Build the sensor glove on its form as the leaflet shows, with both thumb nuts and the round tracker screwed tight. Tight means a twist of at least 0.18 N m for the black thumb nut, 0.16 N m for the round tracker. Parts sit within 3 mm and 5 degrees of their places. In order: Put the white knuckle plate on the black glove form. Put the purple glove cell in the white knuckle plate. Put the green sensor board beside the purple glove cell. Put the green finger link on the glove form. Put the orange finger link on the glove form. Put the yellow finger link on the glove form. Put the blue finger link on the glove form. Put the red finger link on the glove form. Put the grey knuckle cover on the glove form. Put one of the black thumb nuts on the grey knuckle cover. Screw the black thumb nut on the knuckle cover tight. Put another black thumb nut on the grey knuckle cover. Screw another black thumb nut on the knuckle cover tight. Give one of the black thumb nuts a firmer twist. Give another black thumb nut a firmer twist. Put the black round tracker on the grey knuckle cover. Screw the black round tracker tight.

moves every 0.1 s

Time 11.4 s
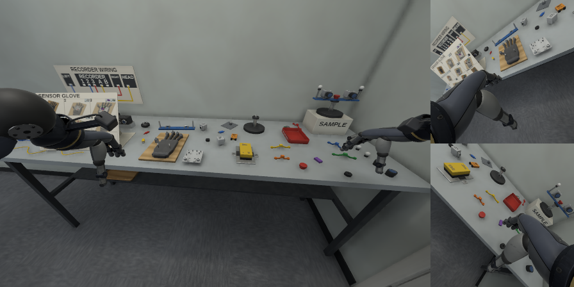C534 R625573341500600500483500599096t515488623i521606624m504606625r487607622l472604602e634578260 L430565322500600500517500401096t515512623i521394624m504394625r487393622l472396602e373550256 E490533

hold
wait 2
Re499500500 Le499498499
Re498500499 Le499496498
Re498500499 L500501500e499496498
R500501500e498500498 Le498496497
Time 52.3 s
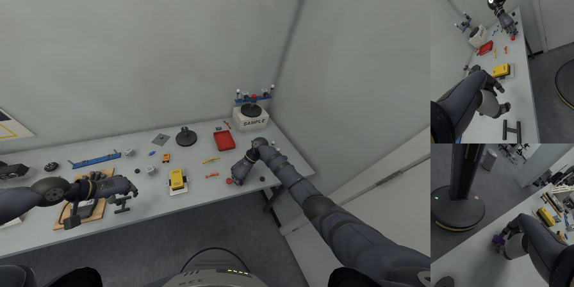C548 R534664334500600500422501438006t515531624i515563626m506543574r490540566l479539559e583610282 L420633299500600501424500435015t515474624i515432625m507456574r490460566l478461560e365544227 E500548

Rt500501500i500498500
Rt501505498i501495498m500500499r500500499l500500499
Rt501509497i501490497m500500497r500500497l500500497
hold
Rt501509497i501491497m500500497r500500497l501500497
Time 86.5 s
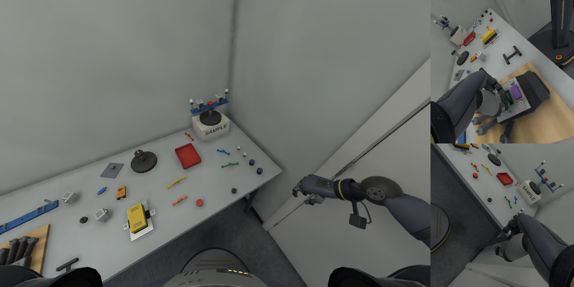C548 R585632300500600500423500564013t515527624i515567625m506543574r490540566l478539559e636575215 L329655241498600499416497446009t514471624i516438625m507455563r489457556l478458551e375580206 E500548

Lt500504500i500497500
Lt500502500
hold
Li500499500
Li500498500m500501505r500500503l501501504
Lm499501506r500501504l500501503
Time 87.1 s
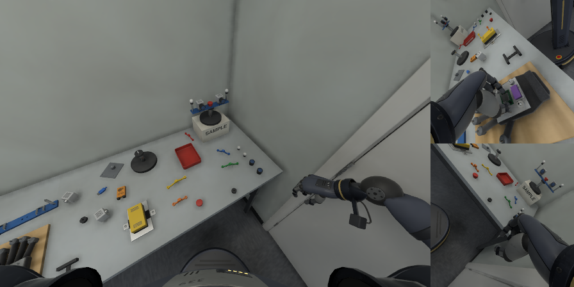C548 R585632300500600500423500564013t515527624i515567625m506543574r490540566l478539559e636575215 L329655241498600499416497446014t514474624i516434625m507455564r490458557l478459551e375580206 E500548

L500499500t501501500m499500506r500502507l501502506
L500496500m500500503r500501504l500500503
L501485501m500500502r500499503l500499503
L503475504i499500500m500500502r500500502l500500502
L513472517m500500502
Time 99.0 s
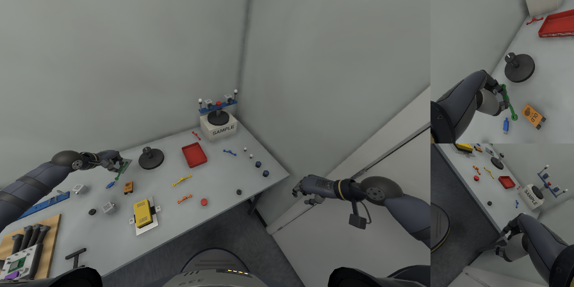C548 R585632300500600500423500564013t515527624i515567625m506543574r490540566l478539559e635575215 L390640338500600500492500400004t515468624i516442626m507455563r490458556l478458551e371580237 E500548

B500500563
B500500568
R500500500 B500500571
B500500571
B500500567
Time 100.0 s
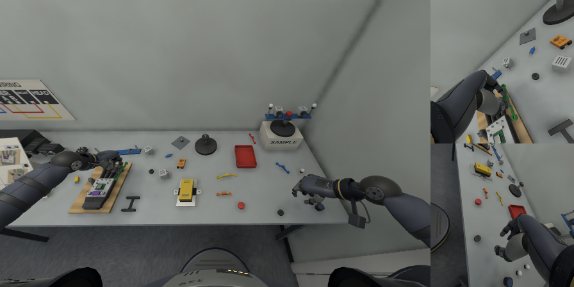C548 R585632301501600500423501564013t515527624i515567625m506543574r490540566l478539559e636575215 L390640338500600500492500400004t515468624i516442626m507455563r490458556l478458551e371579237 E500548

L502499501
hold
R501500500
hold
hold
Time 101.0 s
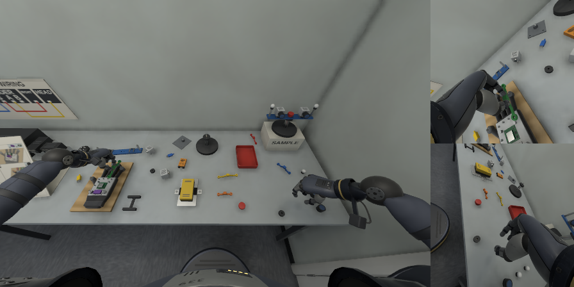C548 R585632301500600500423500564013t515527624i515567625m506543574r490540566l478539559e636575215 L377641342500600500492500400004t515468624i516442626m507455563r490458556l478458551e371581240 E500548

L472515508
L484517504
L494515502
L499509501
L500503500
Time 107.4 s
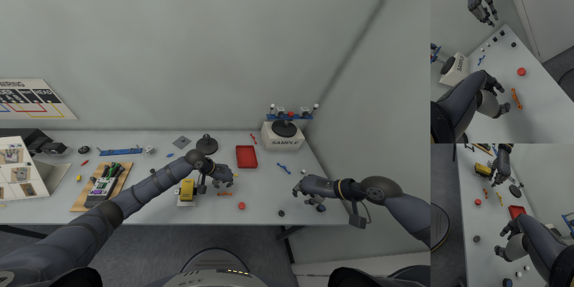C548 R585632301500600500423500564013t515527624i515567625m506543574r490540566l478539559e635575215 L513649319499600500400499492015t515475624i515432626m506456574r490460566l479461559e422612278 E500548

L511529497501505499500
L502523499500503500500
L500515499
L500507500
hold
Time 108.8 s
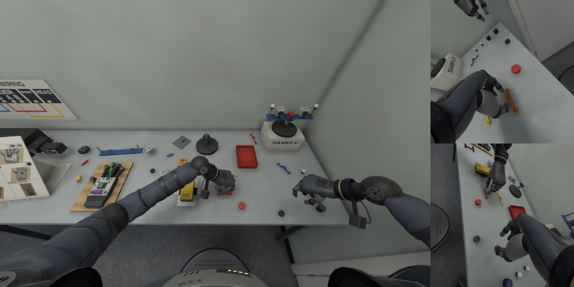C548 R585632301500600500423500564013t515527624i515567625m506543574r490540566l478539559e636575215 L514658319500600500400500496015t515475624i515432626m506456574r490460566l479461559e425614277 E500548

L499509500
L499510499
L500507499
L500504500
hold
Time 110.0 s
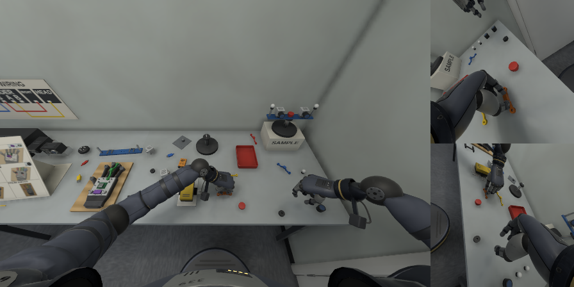C548 R585632301500600500423500564013t515527624i515567625m506543574r490540566l478539559e636575215 L514661319500600500400500496006t515469625i516440626m506456574r490460566l479461559e425615276 E500548

Lt500499500i500503499
Lt500495498i500506497m500500499l500500499
Lt501490497i501510496m500500497r500500497l500500498
Lt501487496i502512496l500500497
Lm500500497r500500497
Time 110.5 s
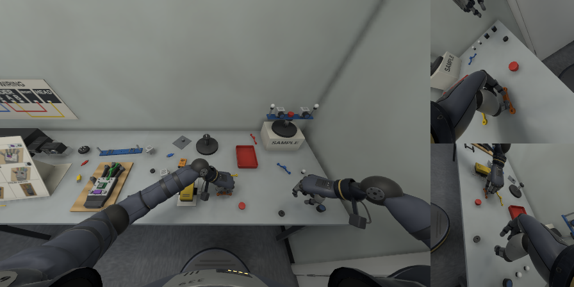C548 R585632301500600500423500564013t515527624i515567625m506543574r490540566l478539559e636575215 L514661319499600500400499496004t515468624i516442626m506456572r490460563l479461557e425615276 E500548

Lm500500497r500500497l501499497
Lm500500497
Lm500500497r500500497l501499498
Lm500500497r500500497l500500498
hold
L500493500500499499500m500500497r499499498l500500498
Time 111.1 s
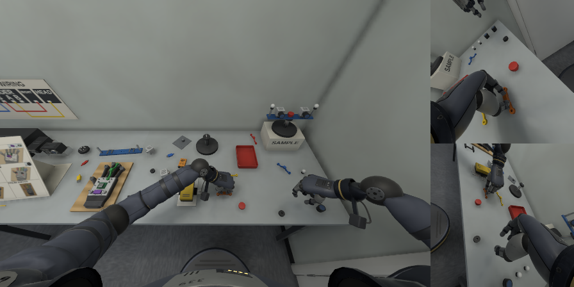C548 R585632301500600500423500564013t515527624i515567625m506543574r490540566l478539559e636575215 L514661319499600500400499496004t515468624i516442626m506456567r491460559l479460553e425615276 E500548

L500480500
L494467500500495500500m500500497r500499498l500499499
L485459501500490500500
L471463502500486500500
L456474503500483500500m500499499r499498499l500499499
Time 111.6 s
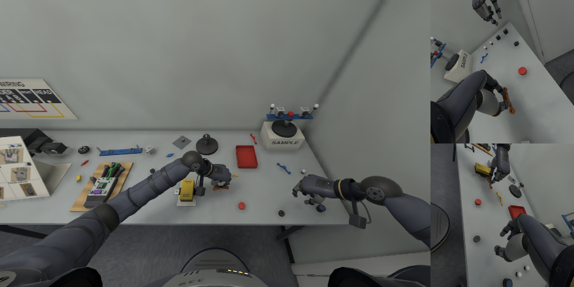C548 R585632301500600500423500564013t515527624i515567625m506543574r490540566l478539559e635575215 L507645319500600501402500482004t515468624i516442626m507456563r491459557l479459552e417612275 E500548

L446487503499481500500
L443496504499480500500e461494470
L443500504500478501500
L444501504500477501500
L444500505500477500500
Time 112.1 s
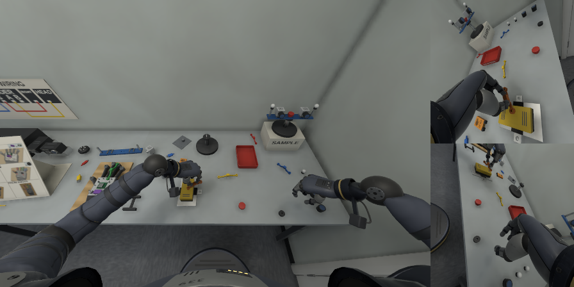C548 R585632301500600500423500564013t515527624i515567625m506543574r490540566l478539559e636575215 L477641321500600500417500444005t515468624i516442626m507455563r490457556l478458551e396607259 E500548

L443500505500476500500
L442501504500475501500
L443501504500475501500
L444500504500474500500
L444500504500474500500
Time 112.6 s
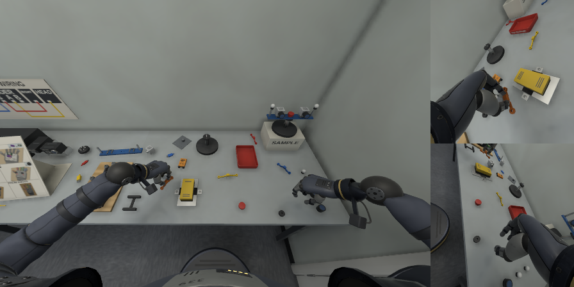C548 R585632301500600500423500564013t515527624i515567625m506543574r490540566l478539559e636575215 L445641323501600500452500412005t515468624i516442626m507455563r490457556l478458551e381597241 E500548

L443500504499474501500e487485476
L443500504499474501500
L443501504500474501500
L443501505500474501500
L443500505500475500500
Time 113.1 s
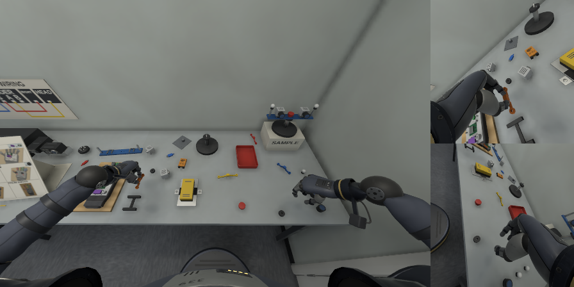C548 R585632301500600500423500564013t515527624i515567625m506543574r490540566l478539559e636575215 L413641326500600500501500400005t515468624i516442626m507455563r490457556l478458551e375589230 E500548

L443500504500475500500
L443501504499476501500
L443501504499477501500
L443501504500478501500
L443501504500479501500
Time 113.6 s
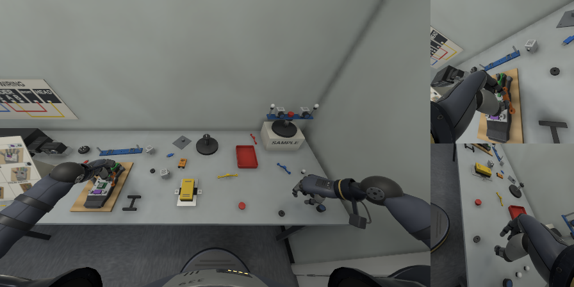C548 R585632301500600500423500564013t515527624i515567625m506543574r490540566l478539559e636575215 L381641328501600500544500410005t515468624i516442626m507455563r490457556l478458551e375588226 E500548

L445501504500480500500
L447503504500482500500
L454507504500486501500
L464512503500489501500
L477516502500492501500
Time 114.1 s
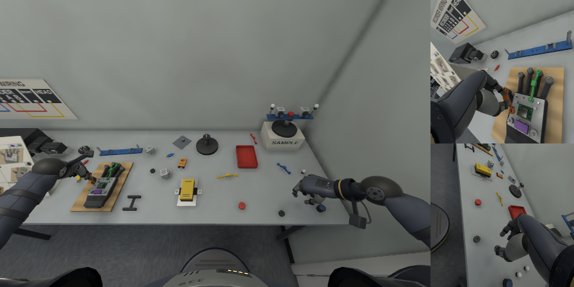C548 R585632301500600500423500564013t515527624i515567625m506543574r490540566l478539559e636575215 L354644330501600500570499428005t515468624i516442626m507455563r490457556l478458551e376590231 E500548

L490517501500496501500
L498513500500498501500
hold
hold
hold
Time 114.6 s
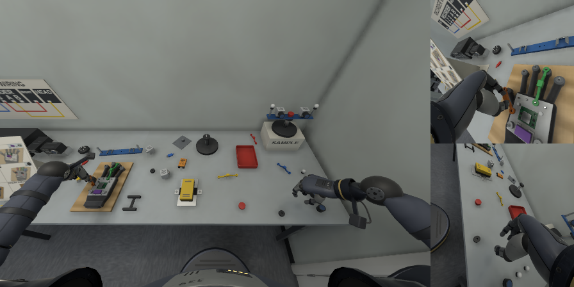C548 R585632301500600500423500564013t515527624i515567625m506543574r490540566l478539559e636575215 L352649330500600500573500431005t515468624i516442626m507455563r490457556l478458551e378593233 E500548

hold
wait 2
L500500499t503488496
hold
L500500500
Lt501489497
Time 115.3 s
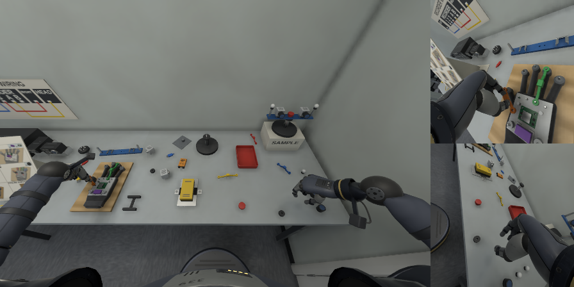C548 R585632301500600500423500564013t515527624i515567625m506543574r490540566l478539559e636575215 L352650330500600500573500431004t516468624i516442626m507455563r490457556l478458551e378593232 E500548

hold
hold
L500501500501502501500
L499502501502504503500
L499502501502503503500
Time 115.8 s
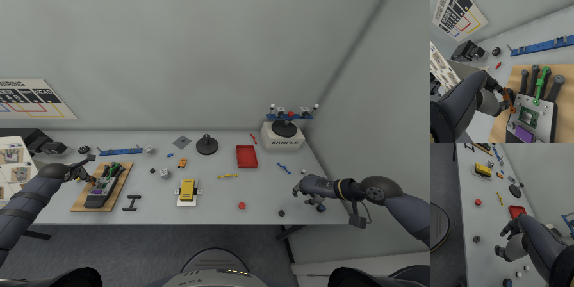C548 R585632301500600500423500564013t515527624i515567625m506543574r490540566l478539559e636575215 L351650330497600502570503429005t516468624i516442626m507455563r490457556l478458551e378593232 E500548

L499502500501501501500
L500503500
L500504500
L500503500
L500503500
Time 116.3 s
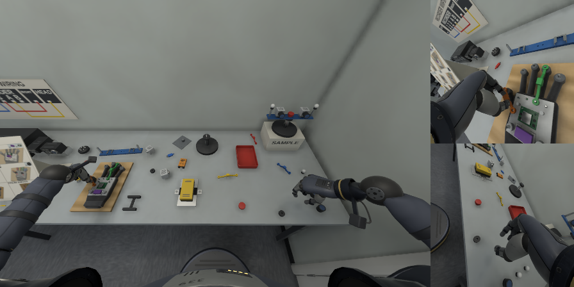C548 R585632301500600500423500564013t515527624i515567625m506543574r490540566l478539559e636575215 L351652330497600502570504429005t516468624i516442626m507455563r490457556l478458551e378594231 E500548

L500503500
L500503500
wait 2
L500500500
Lt500489497
Lt500491498i502509497
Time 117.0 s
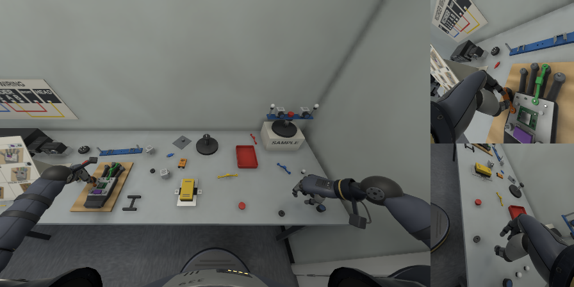C548 R585632301500600500423500564013t515527624i515567625m506543574r490540566l478539559e636575215 L351653330497600502570504429005t516468624i516442626m507455563r490457556l478458551e379595232 E500548

Lt500497499i501503499
Lt500501500i500499500
Lt500502500i499498500
Lt500503500i499497500
Lt500504500i499496500
Lt500506500i500492500m500502503r500500503l500502504
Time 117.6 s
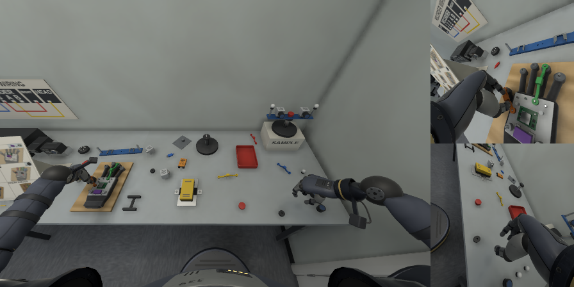C548 R585632301500600500423500564013t515527624i515567625m506543574r490540566l478539559e636575215 L351653330497600502570504429011t516472624i515437626m507455563r490457556l478458551e379595231 E500548

Lt500502500m500501504r500501504l500501503
Li500496499m500501507r500502507l501502506
Lt499500500m500500506r500501504l501500503
Lt499500500m500500503r500499503l500500503
Lm500500502r500500502l500500502
L500499500m500500502r500500502
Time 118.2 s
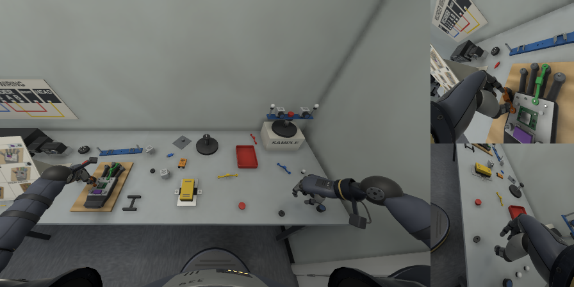C548 R585632301500600500423500564013t515527624i515567625m506543574r490540566l478539559e636575215 L351653330497600502570504429015t515474624i515432625m507456570r490458563l478460558e379595232 E500548

hold
L501496500m500500502r500501501l501500501
L502486500500501500500m499500502e493490498
L505476500500503500500r500501501
L522475501500507500500m500500501
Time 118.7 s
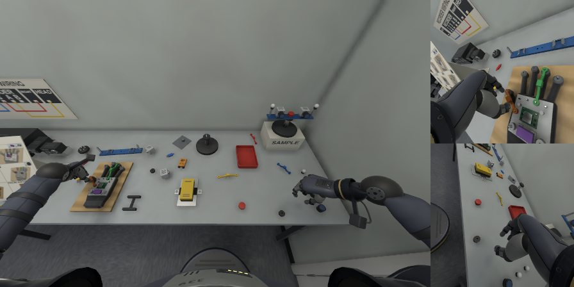C548 R585632301500600500423500564013t515527624i515567625m506543574r490540566l478539559e636575215 L352647330497600502568504427015t515474624i515431625m506457574r490460565l479460559e376591230 E500548

L542480503500512499500
L553489503499515500500
L557496504499517500500
L558500505500519499500
L558500505500521499500
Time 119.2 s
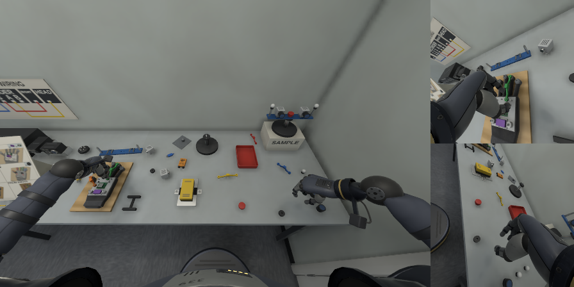C548 R585632301500600500423500564013t515527624i515567625m506543574r490540566l478539559e636575215 L380641332498600503544503411015t515474624i515431625m507457574r490460566l479460559e376591229 E500548

L558500504499522499500
L558500504499522499500
L558500504500523499500
L559500504500524499500
L558500504500524499500
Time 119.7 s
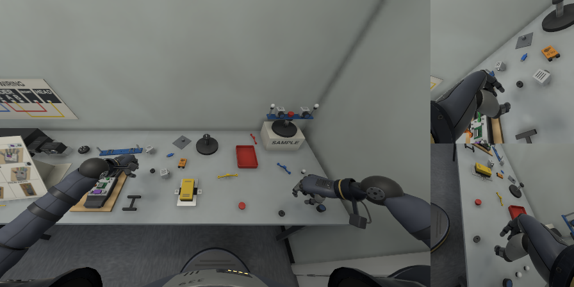C548 R585632301501600500423500564013t515527624i515567625m506543574r490540566l478539559e636575215 L413641335499600502502502400015t515474624i515431625m507457574r490460566l479460559e379595236 E500548

L558499505500524499500
L558500505500525500500
L558500504500525500500
L558500504499525499500
L558500504499525499500
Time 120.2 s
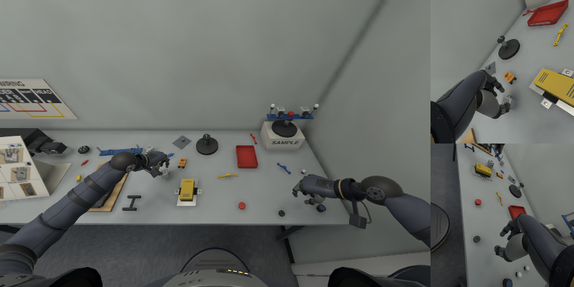C548 R585632301501600500423501564013t515527624i515567625m506543574r490540566l478539559e636575215 L445641337500600501456501410015t515474624i515431625m507457574r490460566l479460559e387602251 E500548

L558500505500525500500
L558500505500524500500
L559499504500523499500
L558499504500523499500
L558499504500522500500
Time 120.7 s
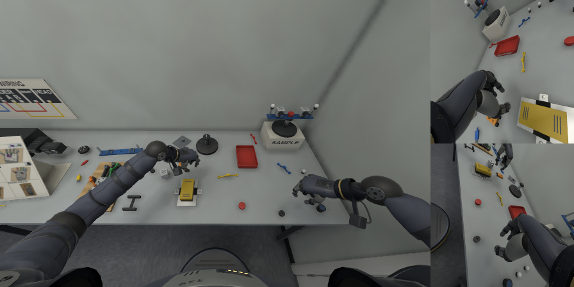C548 R585632301501600500423501564013t515527624i515567625m506543574r490540566l478539559e636575215 L478641340501600501420501440015t515474624i515431625m507457574r490460566l479460559e403607270 E500548

L558500504500521500500
L558500504500520500500
L557502504500519500500
L554509504500517500500
L547517503500515500500
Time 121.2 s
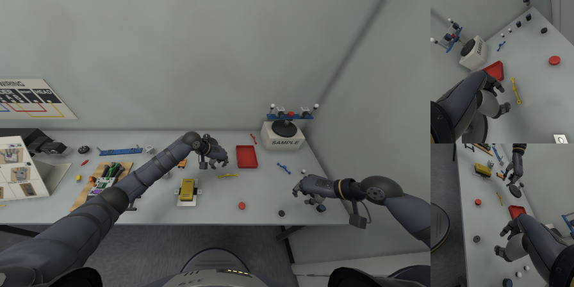C548 R585632301501600500423501564013t515527624i515567625m506543574r490540566l478539559e636575215 L510643343500600500404500474015t515474624i515431625m507457574r490460566l479460559e427606287 E500548

L532525502500512499500
L516530501500509499500
L505526500
L500519500
L499510500501500500500
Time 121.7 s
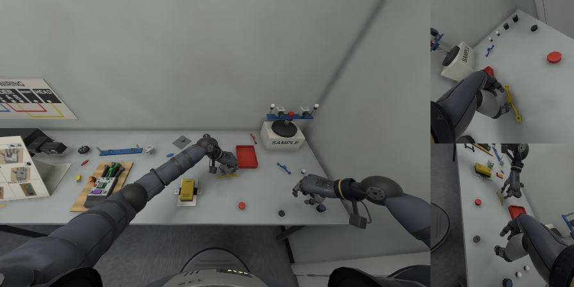C548 R585632301501600500423500564013t515527624i515567625m506543574r490540566l478539559e636575215 L519656343500600500401500487015t515474624i515431625m507457574r490460566l479460559e438607289 E500548

hold
hold
hold
L500504499
L500508499
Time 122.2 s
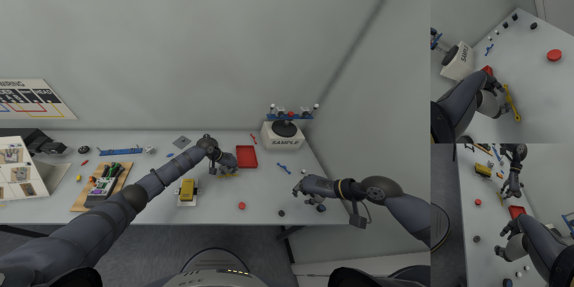C548 R585632301500600500423500564013t515527624i515567625m506543574r490540566l478539559e636575215 L519658343500600500401500487015t515474624i515431625m507457574r490460566l479460559e438608288 E500548

L500509500
L500507500
L500504500
hold
hold
hold
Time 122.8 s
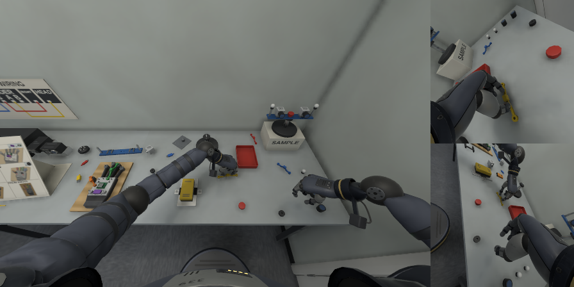C548 R585632301500600500423500564013t515527624i515567625m506543574r490540566l478539559e636575215 L519661343500600500401500488015t515474624i515431625m507457574r490460566l479460559e439609288 E500548

hold
hold
L499500501
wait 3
Lt500496500i499503500
hold
Lt500496500i500503500
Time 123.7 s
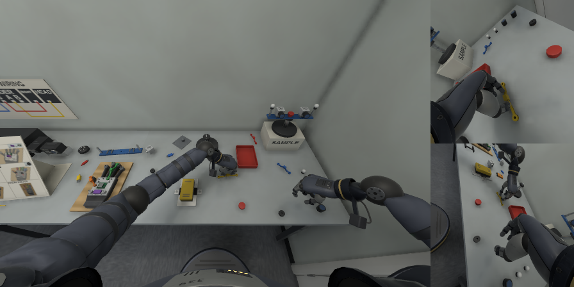C548 R585632301500600500423500564013t515527624i515567625m506543574r490540566l478539559e636575215 L519661343500600500401500487011t515471624i515433625m507457574r490460566l479460559e439608288 E500548

Lt500496500i500504500
hold
Lt500497500i500504500
Lt500497500i501504500
Lt500496500i501504500
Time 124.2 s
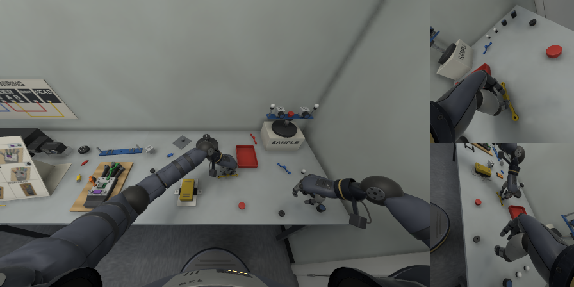C548 R585632301500600500423500564013t515527624i515567625m506543574r490540566l478539559e636575215 L519661343500600500401500487004t515467624i516438626m507457574r490460566l479460559e439608288 E500548

Lt500499500i500501500
Lt500496498i500504498m500500499r500500499
Lt501491497i501509497m500500497r500500497l500500497
Lt501489497i502510497
Lt501490497m500500497r500500497
Lt501490497i501510497m500500497r500500497l501499498
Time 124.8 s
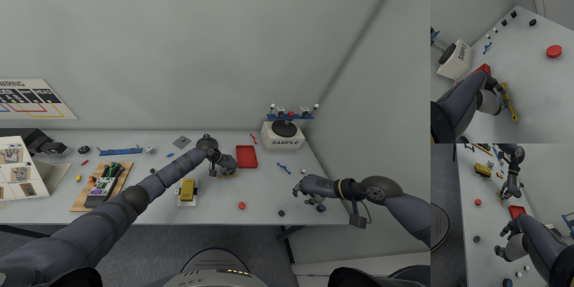C548 R585632301500600500423500564013t515527624i515567625m506543574r490540566l478539559e636575215 L519661343500600500401500487003t515466624i516439625m507456570r490460562l479460556e439608288 E500548

Lm500500497l501499498
Lm500500497r500500497l500499498
hold
L500492500m500500497r500499497l500500498
L500479500500499500500
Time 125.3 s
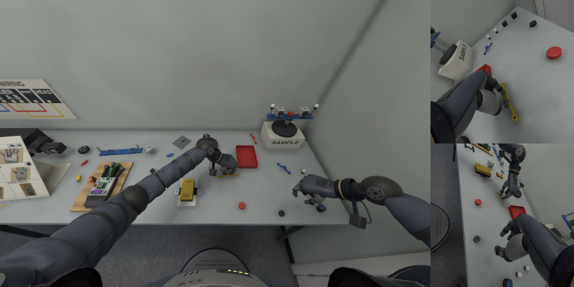C548 R585632301500600500423500564013t515527624i515567625m506543574r490540566l478539559e636575215 L519658343500600500401500487003t515466624i516439625m507456566r490459558l478459553e438608288 E500548

L493466500500496500500m500500497r500499498l500499498
L482459500499493500500
L467463500499490500500
L453476501500489500500m500499499r500499499l500500499
L444490501500487500500
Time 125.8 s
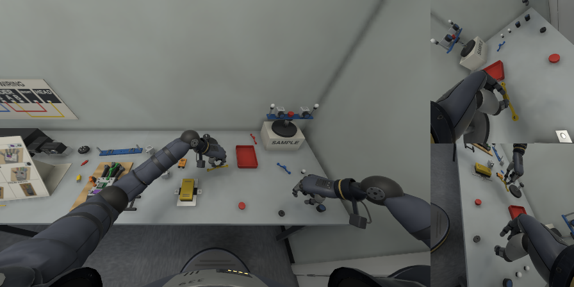C548 R585632301500600500423500564013t515527624i515567625m506543574r490540566l478539559e635575215 L502641344500600501404500471003t515466624i516439625m507456563r490458556l478458551e424606287 E500548

L441497501499486500500
L441499501499486500500
L442500501500485500500
L442501501500484500500
L441501501500483501500
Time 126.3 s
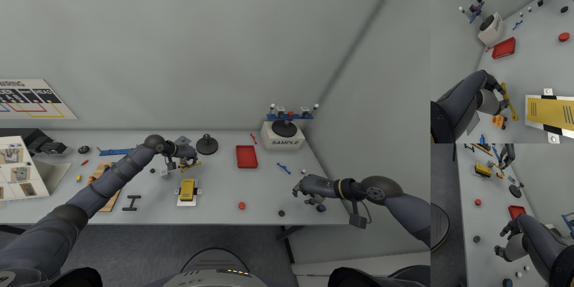C548 R585632301500600500423500564013t515527624i515567625m506543574r490540566l478539559e636575215 L469641344500600501417501444003t515466624i516439625m507455563r490458556l478458551e401604272 E500548

L441500501499483501500
L441500502499483500500
L441500502500482500500
L442500501500482500500
L442500501500483500500
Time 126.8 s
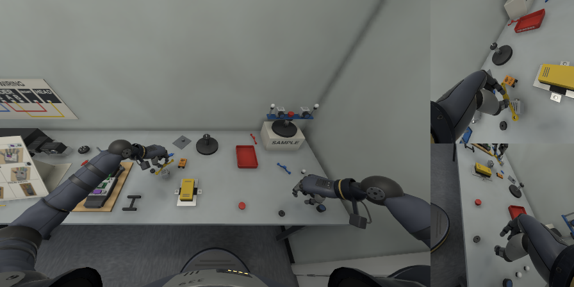C548 R585632301500600500423500564013t515527624i515567625m506543574r490540566l478539559e636575215 L437641345501600500441500419003t515466624i516439625m507455563r490458556l478458551e385597257 E500548

L441500501500483501500
L441500501500483501500
L441501501500483500500
L442501501500483500500
L441500501500484501500
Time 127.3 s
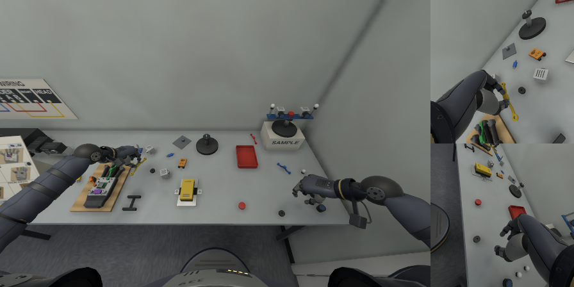C548 R585632301500600500423500564013t515527624i515567625m506543574r490540566l478539559e636575215 L404641345500600500470500405003t515466624i516439625m507455563r490458556l478458551e376588246 E500548

L441500501500485501500
L442500502500486500500
L443501502500487500500
L444502501500488501500
L451506500500490501500
